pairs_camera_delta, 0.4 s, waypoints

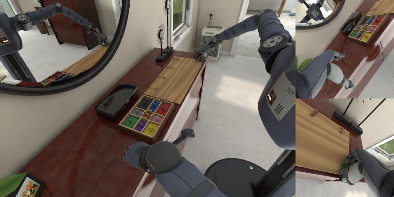R 423 -301 1329, 9 75 65, -72 -40 56, 11, tips 17 28 107, 18 65 108, 6 43 74, -10 40 66, -21 39 59. L -6 216 533, 8 76 65, 64 46 -62, 96, tips 15 12 123, 21 -106 124, 4 -106 125, -13 -107 122, -28 -104 102. Base. Camera 1461, -9 -75 -65

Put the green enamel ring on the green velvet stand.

R: position x=+0 y=+0 z=+0 grip=-5 thumb thumb_x=+0 thumb_y=+1 thumb_z=-1 index index_x=+0 index_y=-5 index_z=-1 middle middle_x=+0 middle_y=+0 middle_z=-3 ring ring_x=+0 ring_y=+0 ring_z=-3 little little_x=+0 little_y=+0 little_z=-2 | L: position x=+0 y=+0 z=+0 | base forward=+0 left=+0 turn_left=+0.0
